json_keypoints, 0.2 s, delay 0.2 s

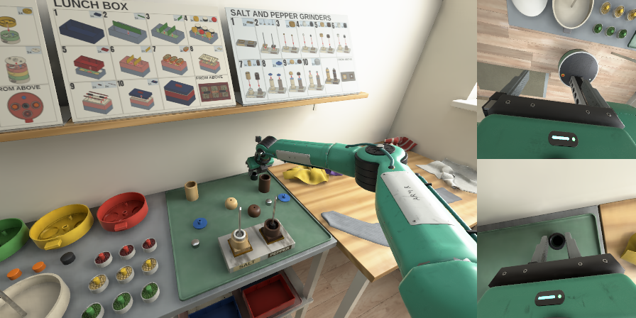R 834 -394 42, 50 -1 -87, 1 -100 1, 35. L 335 383 336, 0 0 -100, 0 -100 0, 110. Base. Head -22 30. Camera 139 -33 567, 80 -32 -50, -37 -93 0
{"right": {"points": [773.6, -393.7, 145.5, 833.3, -366.9, 41.3, 833.7, -421.7, 41.8]}, "left": {"points": [335.6, 382.9, 455.6, 335.4, 317.7, 335.7, 335.2, 447.7, 335.5]}, "base": [0.0, 0.0, 0.000], "head": [-0.382, 0.524]}

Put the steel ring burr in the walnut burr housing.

{"right": {"points": [769.8, -393.0, 175.6, 829.4, -371.3, 71.3, 829.7, -416.3, 71.8]}, "left": {"points": [335.8, 382.6, 455.6, 335.5, 317.5, 335.7, 335.3, 447.5, 335.6]}, "base": [0.0, -0.1, 0.000], "head": [-0.382, 0.525]}
